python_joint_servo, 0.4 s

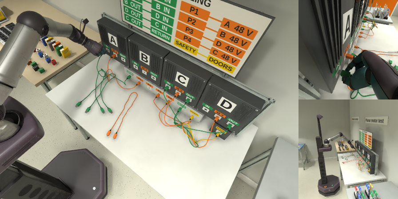R joints -18 71 19 60 105 -69 -12, 714 157 972, 53 -2 -85, -1 -100 2, 4, tips 16 33 124, 16 60 125, 7 45 62, -10 43 56, -22 42 51. Torso joints 825. Base. Camera 145 -603 1760, 47 32 -83, 60 -80 3
arm.servo_j([-0.311, 1.240, 0.327, 1.047, 1.826, -1.198, -0.216])
arm.gripper.move(0.004)
arm.move_thumb(0.016, 0.033, 0.124)
arm.move_index(0.016, 0.060, 0.125)
arm.move_middle(0.007, 0.045, 0.062)
arm.move_ring(-0.010, 0.043, 0.056)
arm.move_little(-0.022, 0.042, 0.051)
torso.move(0.825)
base.move(0.000, 0.000, 0.000)

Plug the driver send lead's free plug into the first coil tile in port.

arm.servo_j([-0.312, 1.250, 0.328, 1.024, 1.826, -1.200, -0.229])
arm.gripper.move(0.000)
arm.move_thumb(0.020, 0.063, 0.112)
arm.move_index(0.022, 0.030, 0.111)
arm.move_ring(-0.010, 0.043, 0.055)
